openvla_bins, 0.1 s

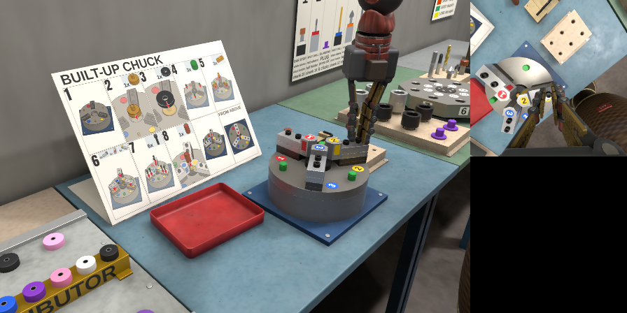R 260 -52 860, -1 88 47, 100 -3 7, 12. Camera 507, 1 -88 -47

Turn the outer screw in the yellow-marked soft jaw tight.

129 128 128 127 168 150 17
